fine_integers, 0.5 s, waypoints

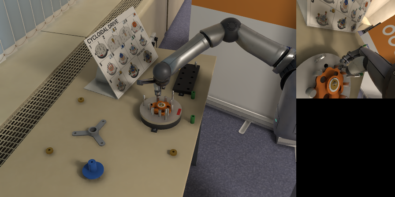R 577 -148 78, 0 0 -100, 25 -97 0, 5, tips 13 28 104, 20 47 105, 5 46 106, -9 36 49. Base. Camera 306 917 903, 22 -76 -61, -96 -28 0
57723,-14794,7772,-31154,-3906,-82,530,1280,2839,10424,2019,4667,10511,523,4590,10562,-892,3553,4864,0,0,0

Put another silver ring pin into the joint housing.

57676,-14738,7016,-31169,-3938,20,0,1274,3340,10301,1893,4338,10402,478,4225,10361,-892,3550,4873,5,-2,1
